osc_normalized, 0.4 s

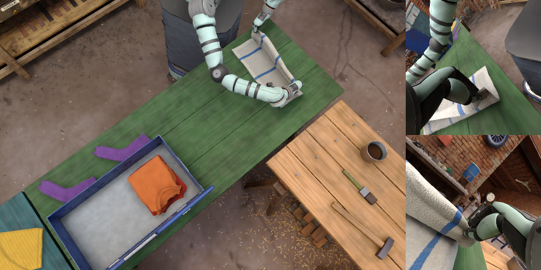R 660 -277 89, 20 45 -87, 50 71 49, 2, tips 14 28 105, 19 43 106, 4 43 106. L 341 -75 100, 2 4 -100, 23 97 4, 1, tips 11 -31 105, 14 -45 105, 3 -45 106. Base. Camera 550 -1129 1470, -13 28 -95, 88 47 2

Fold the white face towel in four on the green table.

[-0.028, -0.067, -0.060, 0.114, -0.070, 0.015, 1.00, 0.000, 0.000, 0.000, 0.000, 0.000, 0.000, 0.000, 0.000, 0.000, -0.070, -0.150, -0.065, 0.129, -0.056, -0.050, 1.00, 0.000, 0.000, 0.000, 0.000, 0.000, 0.000, 0.000, 0.000, 0.000, 0.000, 0.000, 0.000]
